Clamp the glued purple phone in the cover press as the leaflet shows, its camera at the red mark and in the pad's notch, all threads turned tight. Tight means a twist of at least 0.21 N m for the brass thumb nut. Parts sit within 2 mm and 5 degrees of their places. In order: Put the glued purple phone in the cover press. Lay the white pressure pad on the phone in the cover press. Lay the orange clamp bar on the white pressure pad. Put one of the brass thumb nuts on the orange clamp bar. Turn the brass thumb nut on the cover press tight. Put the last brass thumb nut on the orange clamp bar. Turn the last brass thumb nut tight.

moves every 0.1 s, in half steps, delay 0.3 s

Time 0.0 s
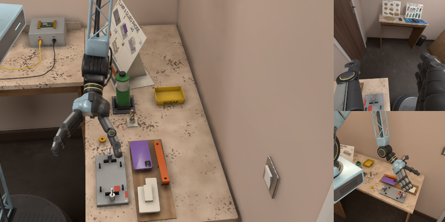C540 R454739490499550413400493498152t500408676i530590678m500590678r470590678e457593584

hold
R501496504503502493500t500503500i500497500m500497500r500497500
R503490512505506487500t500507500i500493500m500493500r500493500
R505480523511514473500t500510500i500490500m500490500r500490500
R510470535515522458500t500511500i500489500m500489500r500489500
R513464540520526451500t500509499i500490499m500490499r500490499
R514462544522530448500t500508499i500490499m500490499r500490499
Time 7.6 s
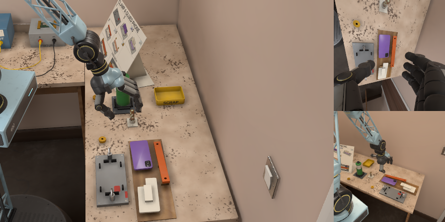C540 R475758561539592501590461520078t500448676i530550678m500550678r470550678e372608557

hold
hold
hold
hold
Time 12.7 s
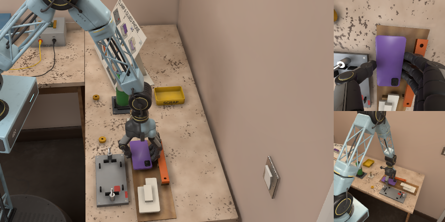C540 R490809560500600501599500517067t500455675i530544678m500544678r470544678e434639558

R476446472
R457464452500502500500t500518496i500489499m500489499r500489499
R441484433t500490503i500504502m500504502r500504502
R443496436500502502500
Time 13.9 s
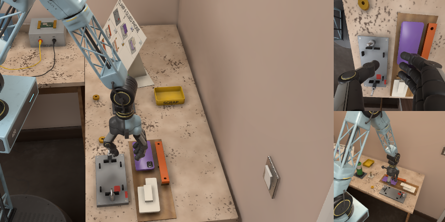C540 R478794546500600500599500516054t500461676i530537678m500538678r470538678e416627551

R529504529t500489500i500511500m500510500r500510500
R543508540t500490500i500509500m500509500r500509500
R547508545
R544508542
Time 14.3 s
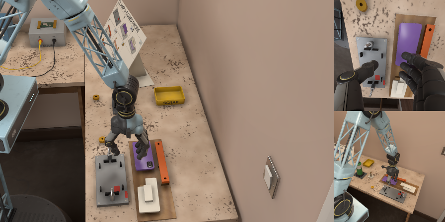C540 R480795548500600500599500516062t500457676i530542678m500542678r470542678e417627551

R533506532
R523504522
R510502510
hold
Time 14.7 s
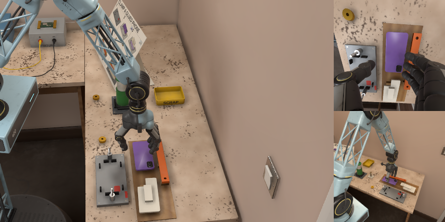C540 R490797557500600500599500516077t500449676i530549678m500549678r470549678e424632557

hold
hold
hold
R500512500
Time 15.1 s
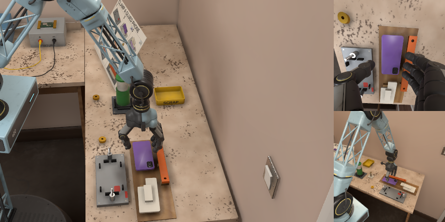C540 R491797558500600500599500516077t500449676i530549678m500549678r470549678e425632557

R500524500
R502536502
R502538502500502500500
R500534500
R500526500
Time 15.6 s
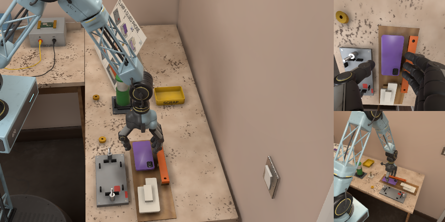C540 R491799559500600500599500516077t500449676i530549678m500549678r470549678e427634557

R500518500
R500514500
R498508498
R494504499
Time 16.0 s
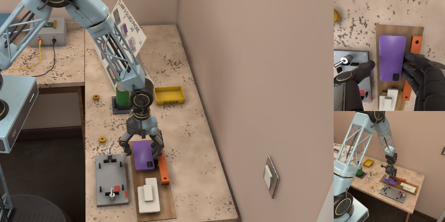C540 R491806559500600500599500515077t500449676i530549678m500549678r470549678e432638558

R489502498
R489502498
hold
R498504500
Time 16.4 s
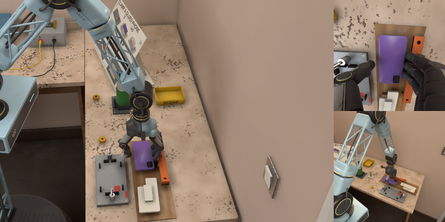C540 R491808559500600500599500515078t500449676i530549678m500549678r470550678e433639557

R502508500
R504512499
R502512500
R500508500
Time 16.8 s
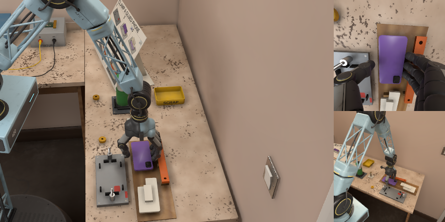C540 R490808558500600500599500515078t500449676i530550678m500550678r470550678e433638557

hold
R500502500
hold
hold
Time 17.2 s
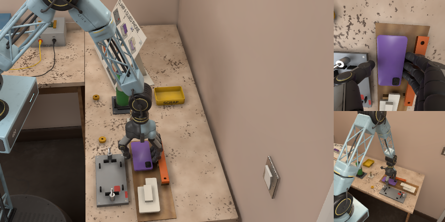C540 R491810558500600500599500515078t500449676i530550678m500550678r470550678e434640557

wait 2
R500502500t500502500i500498500m500498500
Rt500506500i500495500m500495500
Rt500509500i500491500m500491500
Rt500510500i500489500m500489500
Rt500503500i500499500m500499500r500497500
Rt500510498i500498499m500497499r500493499
Rt500518497i500494499m500493499r500489499
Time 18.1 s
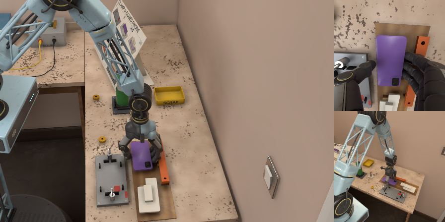C540 R491811558500600500599500515071t500452676i530546678m500546678r470549678e435640558

Rt500519496i500491498m500491498
R502496500t500521496i500488498m500487498r500488499
R502484500t500521496i500487498
R500466500r500488499
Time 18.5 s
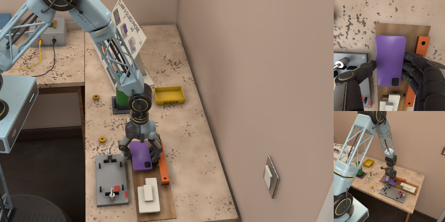C540 R490811558500600500599500515067t500455675i530545678m500545678r470546678e435640557

R498448498
R493438495
R482442481
R466452464
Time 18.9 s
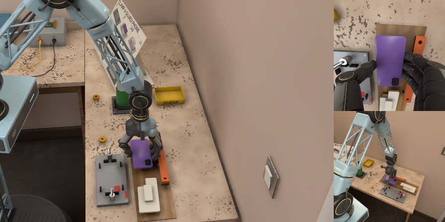C540 R491806558500600500599500515066t500455675i530544678m500545678r470545678e432638557

R449470443
R434488430500502500500
R426498422
R426500422
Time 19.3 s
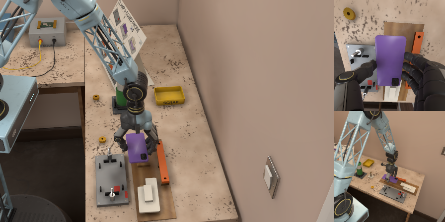C540 R484795551500600500599500515066t500455675i530544678m500545678r470545678e420629553

R436506430
R447516444498502502500
R466532464
R482542481
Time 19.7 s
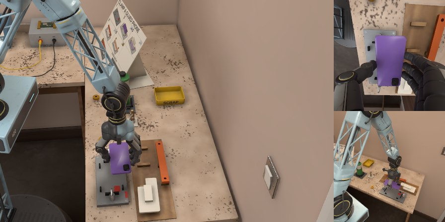C540 R470795537501600501599499514066t500455675i530544678m500545678r470545678e413626547

R492542491
R497530497
R498514500
hold
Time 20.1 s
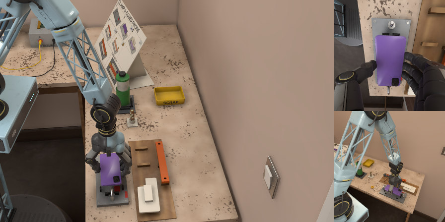C540 R464803530500600500599500513066t500455675i530544678m500545678r470545678e417628541

hold
hold
hold
R502506502
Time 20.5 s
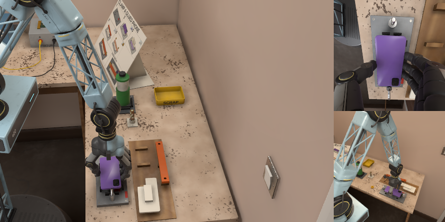C540 R464805530500600500599500513066t500455675i530544678m500545678r470545678e419629541

R504512501
R504516499
R502514500
R500514500
R500512500
hold
